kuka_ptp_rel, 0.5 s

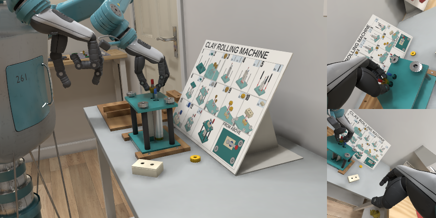R joints 63 66 -20 128 77 -96 33, 448 -302 263, 0 0 -100, 97 26 0, 24, tips 15 19 125, 15 74 125, 6 43 74. L joints 120 8 -108 100 71 -86 99, 516 16 169, -2 14 -99, -99 -15 0, 15, tips 15 -31 124, 24 -60 126, 6 -61 125. Torso joints 249. Base. Camera 730 -923 393, -19 94 -29, 98 17 -8

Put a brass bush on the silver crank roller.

R: GRIP(24.8)
L: PTP_REL {A1 -1.33, A2 -0.30, A3 -0.80, A4 0.05, A5 -1.39, A6 0.46, A7 0.96}
L: GRIP(0.0)
